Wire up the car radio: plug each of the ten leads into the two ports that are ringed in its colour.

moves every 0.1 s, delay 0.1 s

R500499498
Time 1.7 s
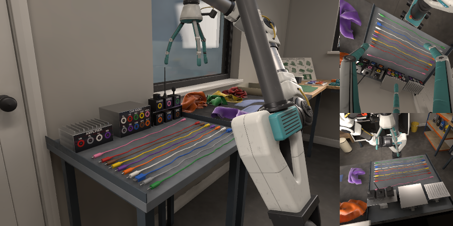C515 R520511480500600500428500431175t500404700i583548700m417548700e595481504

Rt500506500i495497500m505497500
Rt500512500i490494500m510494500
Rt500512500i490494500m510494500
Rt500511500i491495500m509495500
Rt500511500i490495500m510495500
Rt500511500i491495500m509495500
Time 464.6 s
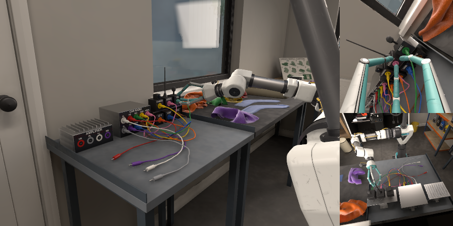C515 R512558535417528549524596486022t500483699i515508699m485509699e658545478

R480494458496478493500
R479497459497478493500
R478498459498478493500e483495508
R477500459498478492500e479493509
R477501459499478492500e475492510
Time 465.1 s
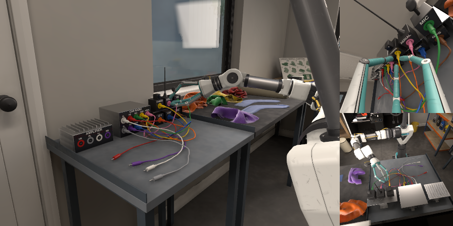C515 R503558516411540520539592491022t500483699i515508699m485509699e654543480

R476502459499478492500
R475503459500478492500
R475503460500478492500
R475505460501478492500
R475505460501478492500
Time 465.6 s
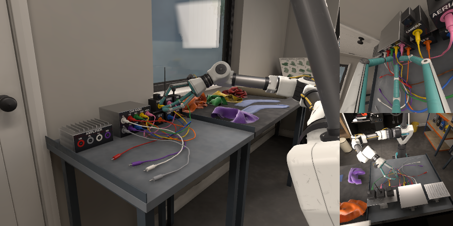C515 R491561496416553488552585507022t500483699i515508699m485509699e638539485

R474506460502478492500e457491508
R474506460503478492500e453492507
R474507461503479492500e452492505
R474507461504479493500e448494504
R473508461504479493500e446494501
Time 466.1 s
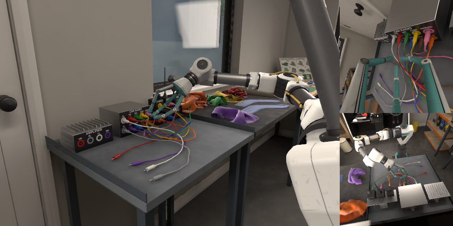C515 R481565477431563464556578528022t500483699i515508699m485509699e618535488

R473509460505478493500e445494498
R472509460505479493500
R473509460505479493500
R472510460506479494500
R473510460506479495500
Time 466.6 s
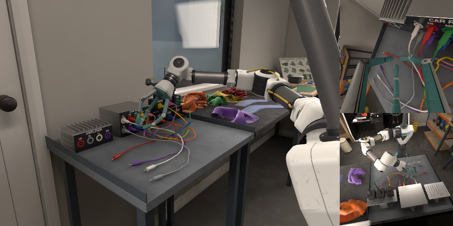C515 R470570460452572450551569551022t500483699i515508699m485509699e593532485

R473511460507479495500
R474512460507479495500
R475513463507481496500e444499477
R478512467506484497500e453498477
R486507478504490498500e469500484
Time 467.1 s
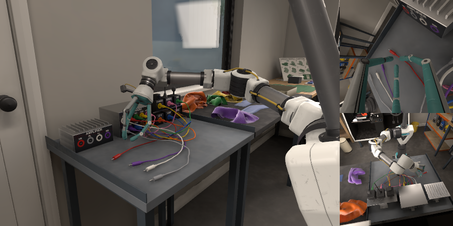C515 R460576443473580446536560571022t500483699i515508699m485509699e569530477

hold
R499500496
hold
hold
R497501489500501501500
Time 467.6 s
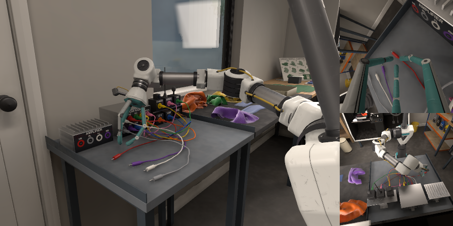C515 R459577441476581446534559574022t500483699i515508699m485509699e566530475

R493505480500502500500
R492510476500503500500
R493514479500503500500
R496515488
R498515494
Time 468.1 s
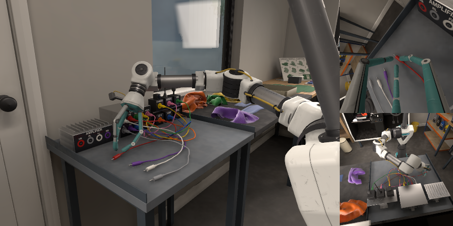C515 R456582433474581447536559572022t500483699i515508699m485509699e565531474

R500513498500501500500
R501512498
R501508498
R500505498
hold
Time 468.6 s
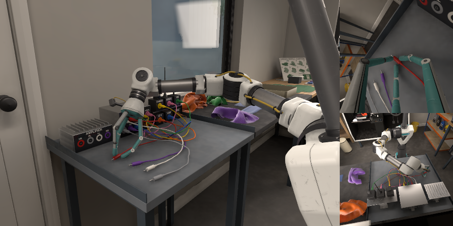C515 R456586433473581447537559572020t500483699i515507699m485507699e565534475

R499504499i500502501m500502501
Rt500502500i498502501m501502501
Rt500505500i497500501m503500501
R500503498i496500501m504501501
Rt500505500i496500501m504501501
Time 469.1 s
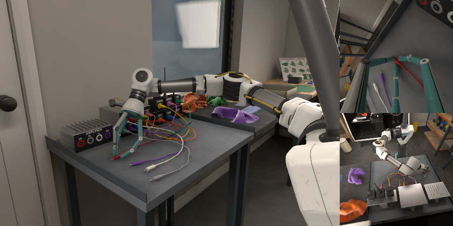C515 R456586433473581447537559572013t500486700i511504699m488504699e565534475

Rt500499500i500503501m504500501
Rt500503499i496501499m503501499
hold
hold
hold
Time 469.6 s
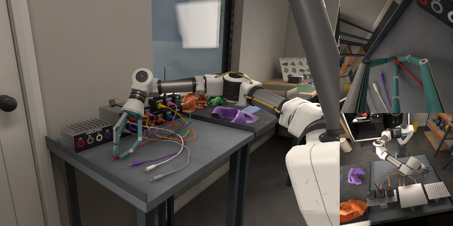C515 R456586433473581447537559572011t500487699i511504699m489504699e565534475

R497502492501501500500
R494501486501503500500
R490501476500505500500
R486501471500507499500e491493492
R485501468500508499500e489493491
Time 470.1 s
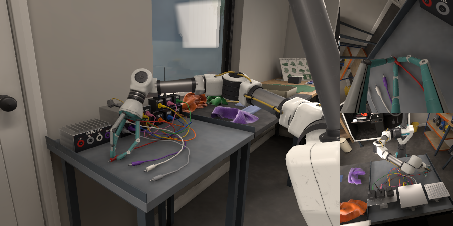C515 R453586429471580448539559570011t500488699i510505699m488505699e564533475

R485501468501508499500i498499500m503500500
R488502473500506500500
R491502481500505500500
R495502488
hold
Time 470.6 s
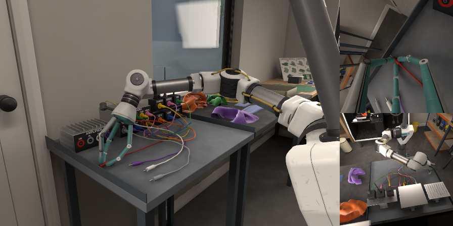C515 R448586418466581451547559566011t500488699i511504699m489505699e560530471

hold
hold
R500481499501501500500
R500464497502503499500
R496457490503505499500i496500499
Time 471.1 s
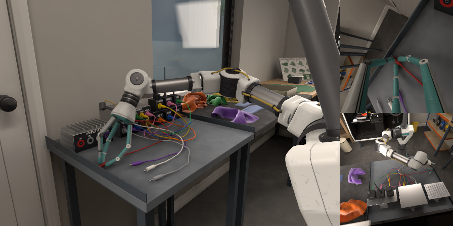C515 R447584418466581452547559566011t500489699i511504699m489505699e560529471

R493469481503507498500
R490495479503507497500
R490514483502506498500i497499499e488497490
R493516490
R497509495
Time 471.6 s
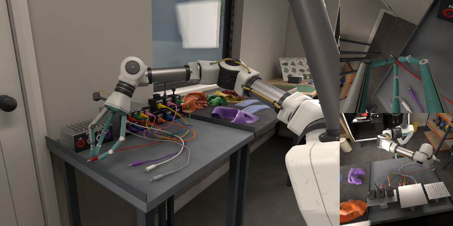C515 R444578412465584458555555563010t500489699i511505699m489505699e557521465

hold
hold
hold
R502504501495500504500i498500500m501500500
R504507503489500510500i500501500m500500501
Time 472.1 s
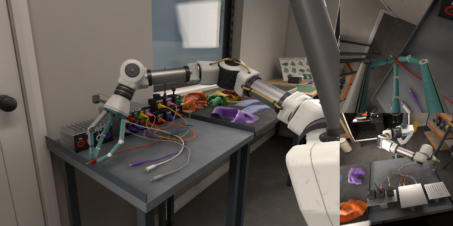C515 R444579412464583458555555563010t500489699i511505699m489505699e557521465

R506510506484500514500t500499500i501501500m499501500
R506511506483500515500t500498500i502501500m499501500
R505511504482500515500t500499500i502501500m498502500
R503509503483500514500t500500499i503501500m497502500
R502507502488500510500i502501500m498501500
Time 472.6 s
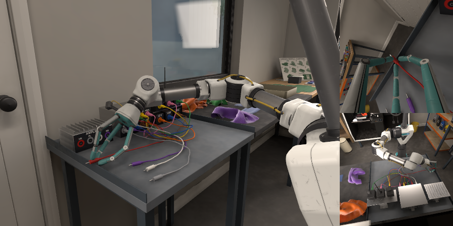C515 R444581413448560440540580545019t500483700i513506700m486507700e569542479

hold
Rt500504499
Rt500499500i497499500m504499500
Ri495498500m505498500
Ri495498500m505498500
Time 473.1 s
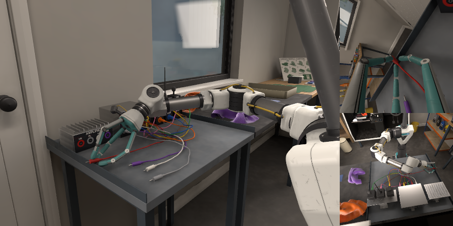C515 R444582413445554437536584541018t500481699i512506700m488507700e571547481

Ri495498500m505497500
Rt500500501i495498500m505497500
Ri495498500m505497500
Ri495497500m501500500
Rt500504499i497498499m503498499
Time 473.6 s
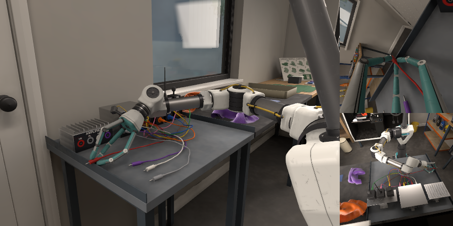C515 R445582413445555437536584541011t500479701i506503700m493504700e571547481

Rt500509497i494496497m508495496
Rt500510497i493495496m510494496
Rt500510497i492495496
R500499499499500502500
R501499499497500503500
